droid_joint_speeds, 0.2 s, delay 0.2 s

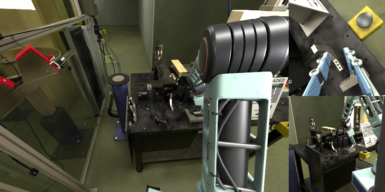R joints -23 27 -24 108 -28 37 -60, 561 -89 93, 24 -44 -87, -96 4 -29, 37. Torso joints 264. Base. Camera 2 156 610, 74 19 -65, 25 -97 0

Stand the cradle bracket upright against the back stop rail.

[-0.26, 0.32, -0.09, -0.19, -0.40, 0.22, -0.01, 0.73, 0.000, 0.000, 0.000, 0.00]
